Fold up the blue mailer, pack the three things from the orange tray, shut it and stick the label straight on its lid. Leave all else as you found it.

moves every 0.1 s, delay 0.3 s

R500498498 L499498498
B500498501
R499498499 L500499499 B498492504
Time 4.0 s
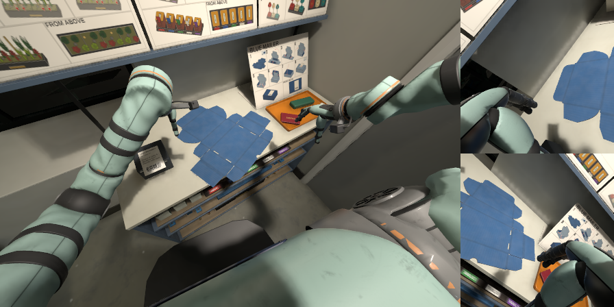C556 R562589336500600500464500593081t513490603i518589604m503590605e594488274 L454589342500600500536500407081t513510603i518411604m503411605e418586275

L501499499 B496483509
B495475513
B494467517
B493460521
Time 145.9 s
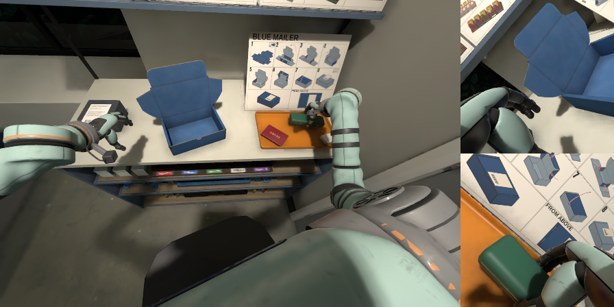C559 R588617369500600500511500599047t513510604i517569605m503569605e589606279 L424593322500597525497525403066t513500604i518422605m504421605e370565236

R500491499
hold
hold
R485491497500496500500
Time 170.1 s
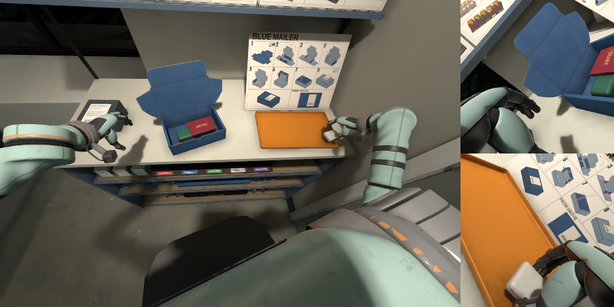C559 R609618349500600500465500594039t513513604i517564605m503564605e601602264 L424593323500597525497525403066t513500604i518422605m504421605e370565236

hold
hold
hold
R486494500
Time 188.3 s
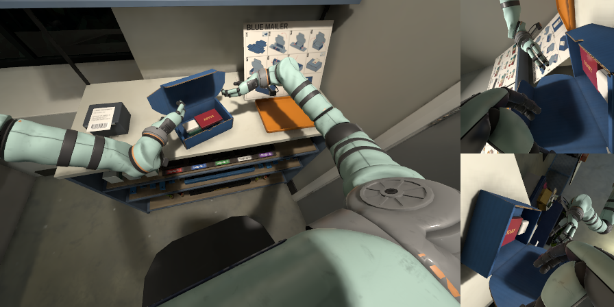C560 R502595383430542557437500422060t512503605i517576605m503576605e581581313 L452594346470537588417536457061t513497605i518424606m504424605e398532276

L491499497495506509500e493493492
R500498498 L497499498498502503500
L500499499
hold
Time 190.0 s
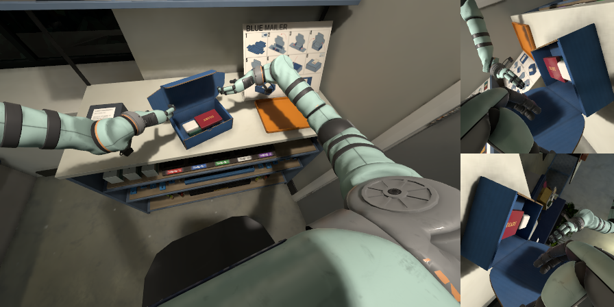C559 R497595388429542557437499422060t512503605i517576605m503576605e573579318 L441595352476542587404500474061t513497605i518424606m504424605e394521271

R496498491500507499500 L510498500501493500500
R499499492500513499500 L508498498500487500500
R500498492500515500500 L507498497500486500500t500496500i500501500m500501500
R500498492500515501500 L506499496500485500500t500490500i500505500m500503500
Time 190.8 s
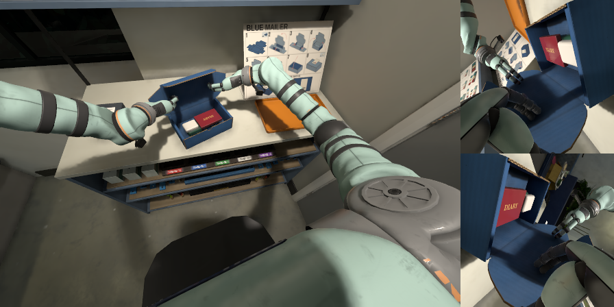C559 R490594389444543571422500438063t512500604i517576605m503576605e575582315 L443594358459543581411501454062t513499604i518426606m504425605e404520277

R495499481500498500500t500507501 L517498495500501500500t500505500i500493500m500495500
R493498481500496500500t500507501 L518499496500504500500t500507500
R492497483500494500500t501507500 L516497499500505500500t500506500
R491495486500493500500t500506500 L515495501500506500500t500502500e508497502
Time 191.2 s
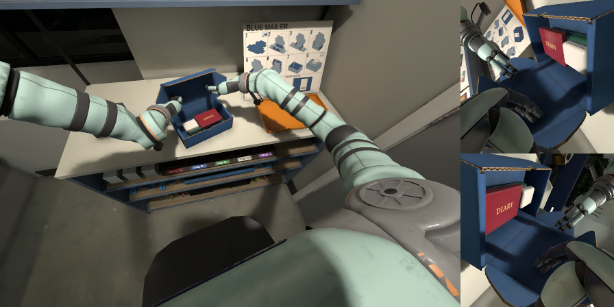C559 R490594384457542580412500453063t513500604i517576605m503576605e582582312 L447595356444542571421500438048t513492605i518432606m504429605e414519281

R490495487500494500500t500505500 L515495502500506500500
R491497487500495499500 L513497503500505500500t499498500i500499500
R494498491 L507497502t499496500
L502498499t498495500
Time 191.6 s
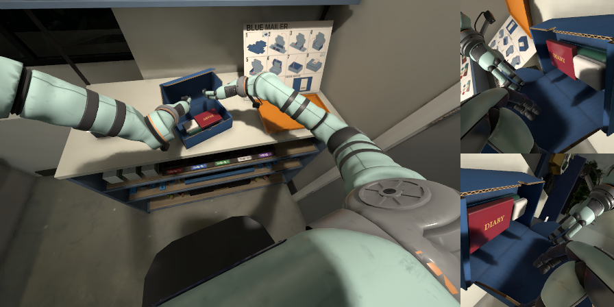C560 R487594377451542576416500446059t513504605i517576605m503576605e583582311 L455594356450542575417500444064t514501604i518425606m504424605e417518282

Rt499503500 Lt498494500
Lt498494500
Rt499502500
Lt498495500
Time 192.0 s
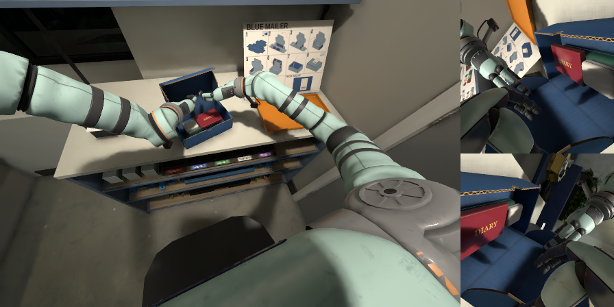C560 R484593374448542574418500443059t513505605i517576605m503576605e582582312 L458593357453542577415500448064t514501604i518424606m504424605e419518282

hold
R505501493t499501500i500495500m500495500 L502501491500501500500t499498500i500503499m500505500
R517506484500499500500t499500500 L506506477500502500500
R526510477500498500500m500495500 L510510466t500499500i500504500m500505500e497507501
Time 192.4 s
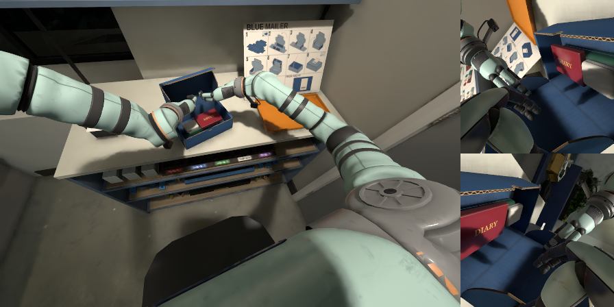C560 R484593374448542574418500443059t513504605i517576605m503576605e582582312 L459593357453543577415500448061t513498604i518424606m504424605e419518282

R531512474500497500500i500496500m500495500 L512513460500502500500i500505500m500505500e498509502
R534513472499498501500t501508500m500499500 L511514457501501499500t501490501i500506501m500501500e497515503
R534514473497501502500t502520499i500490499m500495499 L510514456501499497500t501479499i500512499m500505499e493522503
R528508482492507504500t502530495i500483497m500491498 L504508465501493491500t502469495i500518497m500508498e488525501
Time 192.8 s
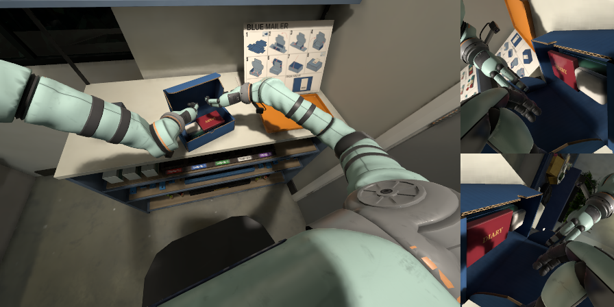C560 R491596369447542573419500442055t512503604i517571605m503571605e589583306 L461596349454543578414500450057t512497604i518428605m504429605e417520282

R518499495485515508500t500499500i500501500m500499500 L496499479502485483500t500501500i500498500m500501500e483529498
R511493504481520510500t499491501 L490494490502479478500t500509501i500492501m500499501e481529496
R508491507480522511500t499486502e509486501 L488492495502477477500t499515502m500496501e482528495
R507490507480522511500e503497498 L488490496503477477500e483529493
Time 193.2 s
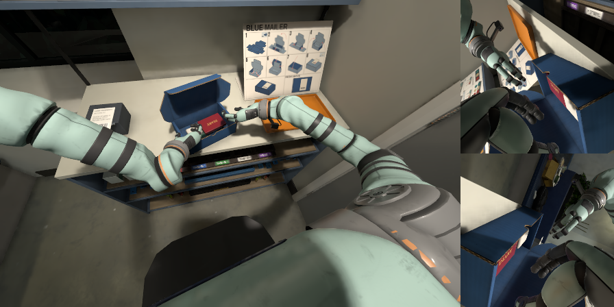C559 R505602358448545572417493444030t514520604i517561604m503565604e601584294 L465602332455545577415506447029t513479604i518441604m504434604e413528284

R506489507480522511500e494516492 L488490495503477477500e485529492
R506489507479522511500e486530490 L488490495503477477500e487529492
R508490508479523511500 L488490496503478477500e489530492
R508491509479524511500 L487491496503478477500e490530491
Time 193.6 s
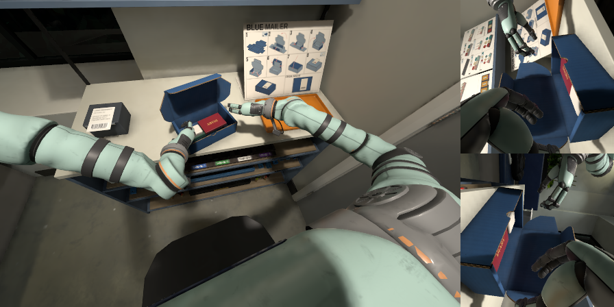C560 R510600361463559571408467479043t513512605i517567605m503567605e606580292 L460599329450560562444532424043t513488605i518433605m504433605e406540281

R508490510480523511500 L486491496503477477500e492530490
R507489509480523511500 L487490496503477477500e495530489
R507490508479523511500 L487490495503477477500e497531489
R503489513478518509500 L485489500502482477500
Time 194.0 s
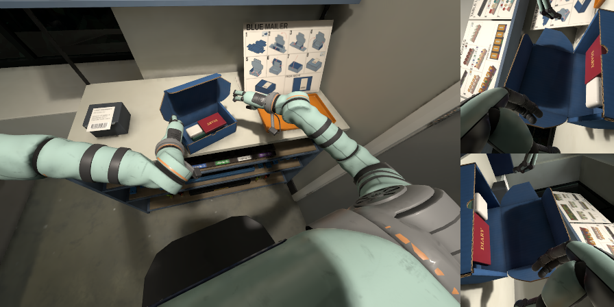C560 R514596365474575560415452523044t513511605i517568605m503568605e599592289 L455596327455576548487547413044t513489605i518433605m504432605e400553277

R495486521477509507500 L481487511499491477500
R484483528479496505500 L478485524497503480500
R475482532484483501500e475465548 L478483534496517485500
R470481533488474500500e462464548 L479481540496527488500
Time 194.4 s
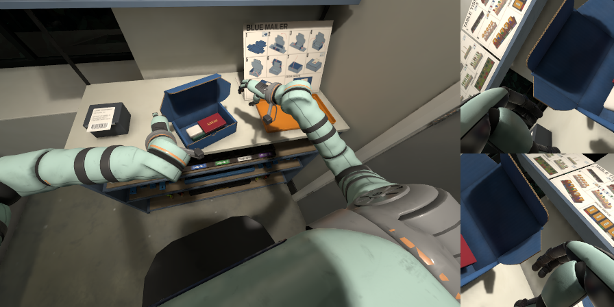C559 R517593370476588542437453562044t513511605i517568605m503568605e590597293 L450592326472588538532546417044t513489605i518433605m504432605e397564273

R467479534490471500500e448460548 L479480542496531489500
R468480532491472501500 L480481540497530490500
R472483527492475501500 L483482535499526491500
R479487517495482500500 L488485525500518493500
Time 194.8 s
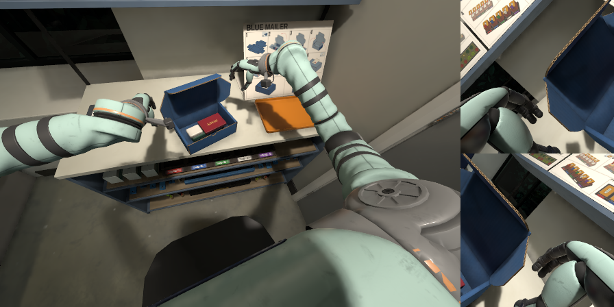C560 R507587383469594511426468559044t513511605i517568605m503568605e580583313 L442587340501595532525531408044t513489605i518433605m504432605e384552264

R489492505498492500500 L494491511501508496500
hold
hold
R501498498501500500500
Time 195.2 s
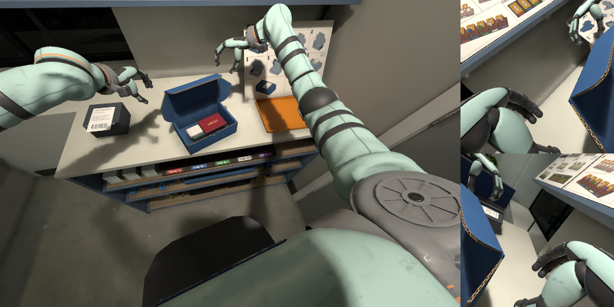C560 R496580394468594487409473532044t513511605i517568605m503568605e556563328 L436580355523594523493525403044t513489605i518433605m504432605e381545261

R500499499
hold
hold
R507500487 L509501489
